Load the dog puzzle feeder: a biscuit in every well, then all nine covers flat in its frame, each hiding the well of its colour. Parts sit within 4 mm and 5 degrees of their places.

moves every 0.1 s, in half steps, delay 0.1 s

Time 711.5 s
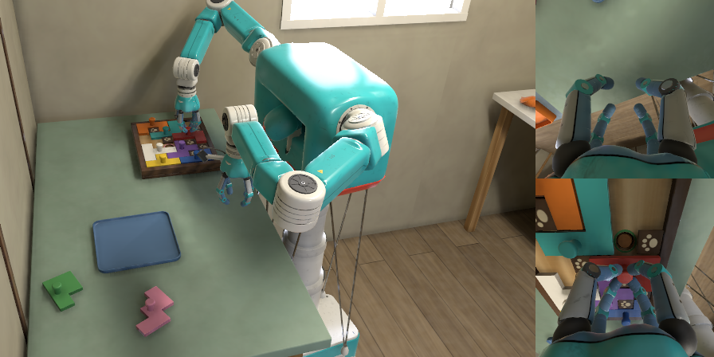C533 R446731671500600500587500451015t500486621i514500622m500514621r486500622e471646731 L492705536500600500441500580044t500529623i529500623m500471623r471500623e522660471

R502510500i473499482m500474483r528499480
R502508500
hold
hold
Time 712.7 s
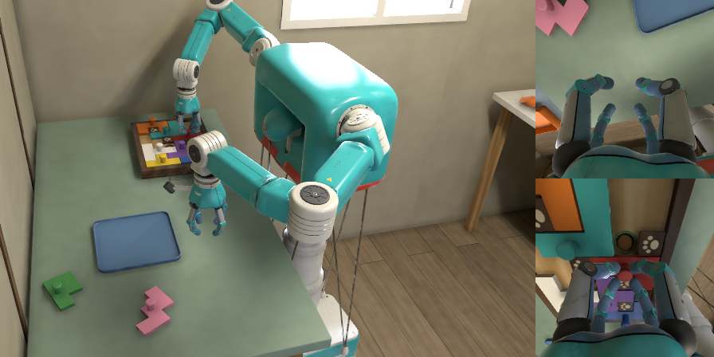C533 R447731671500600500588500452024t500481622i518500622m500519622r481500622e471647731 L473713513500600501428500570044t500529623i529500623m500471623r471500623e529663468

R499428492500508500500t500493501i508500501m500508501 L426532406498480500500
R494420480500516500500i504500500 L426532406498480500500
R482426451500532500500t500498500r498500500 L426532406498480502500
R471440422500548500500e429542466 L430536412498480502500
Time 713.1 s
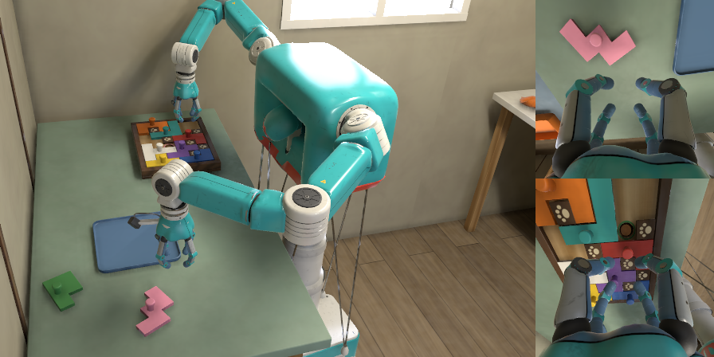C533 R445716668500600500583500444042t500473623i527500623m500528623r472500623e473640731 L457720492501600500418501557044t500529623i529500623m500471623r471500623e526666469

R463458399500558498500t500499500i501500500m500501500e399564442 L444548433498486502500
R458468385500562498500e389572417 L462556455
R460474385500562500500 L482554477500498502500
R465476395502556500500 L496544494
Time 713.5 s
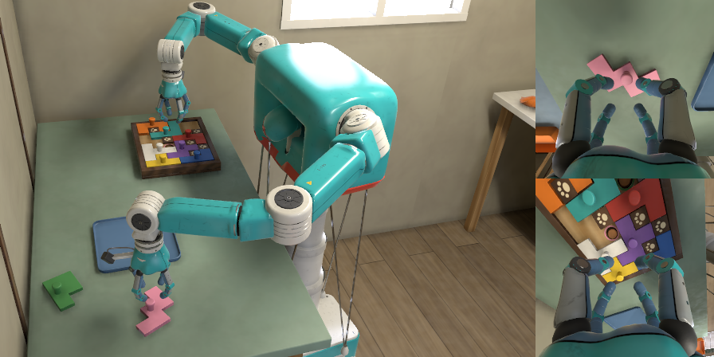C533 R437708646501600500552499415044t500471623i528500623m500528623r471500623e454652719 L447732479500600500414500550044t500529623i529500623m500471623r471500623e519671475

R475482420500538500500 L502522502
R483490447500520502500
R492494475500508502500
hold
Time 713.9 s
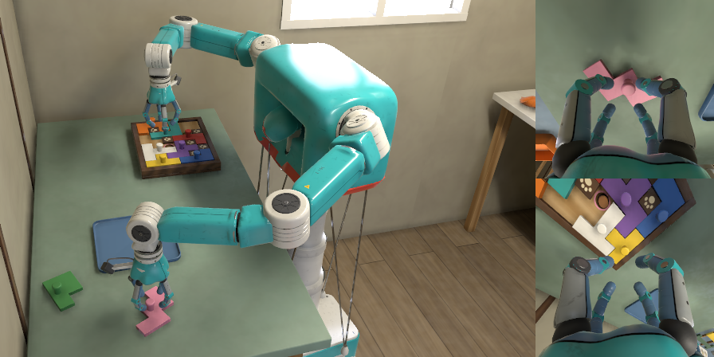C533 R432705630500600501530501405044t500471623i528500623m500529623r471500623e441659702 L446736479500600500413500550044t500529623i529500623m500471623r471500623e518674476

hold
R502498502498500500500
hold
hold
